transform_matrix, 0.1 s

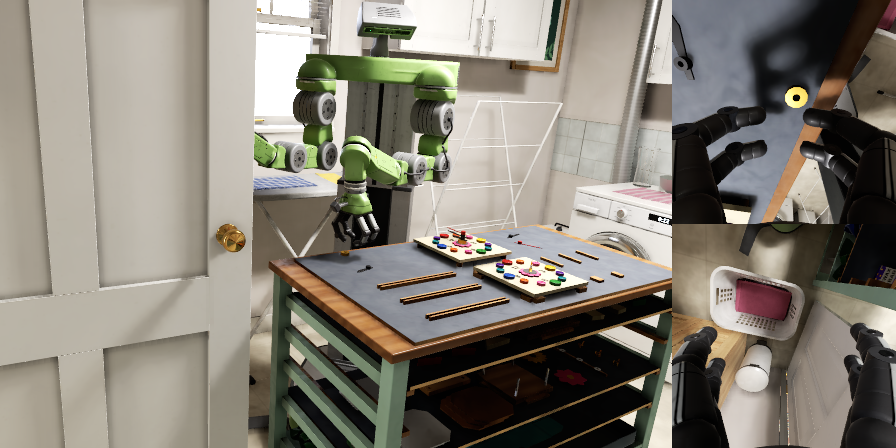R 477 -340 79, 0 0 -100, 49 87 0, 126, tips 18 -74 147, 18 74 147, -18 74 147, -18 -74 147. L 470 48 43, -6 4 -100, -50 -86 -1, 31, tips 18 24 130, 18 -24 131, -18 -24 131, -18 24 131. Base. Camera 1946 340 522, -94 -22 -27, -25 97 6
right matrix: -0.870 0.492 0.003 0.477 0.492 0.870 0.000 -0.340 -0.002 0.001 -1.000 0.079; gripper: 0.126; thumb: 0.018 -0.074 0.147; index: 0.018 0.074 0.147; middle: -0.018 0.074 0.147; ring: -0.018 -0.074 0.147
left matrix: 0.861 -0.505 -0.059 0.470 -0.503 -0.863 0.043 0.048 -0.073 -0.008 -0.997 0.043; gripper: 0.031; thumb: 0.018 0.024 0.130; index: 0.018 -0.024 0.131; middle: -0.018 -0.024 0.131; ring: -0.018 0.024 0.131
base: 0.000 0.000 0.000

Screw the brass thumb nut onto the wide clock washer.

right matrix: -0.871 0.492 0.003 0.477 0.492 0.871 0.000 -0.340 -0.002 0.001 -1.000 0.079
left matrix: 0.865 -0.498 -0.057 0.467 -0.497 -0.867 0.038 0.034 -0.068 -0.004 -0.998 0.033; thumb: 0.018 0.023 0.130; index: 0.018 -0.024 0.130; middle: -0.018 -0.024 0.130; ring: -0.018 0.024 0.130
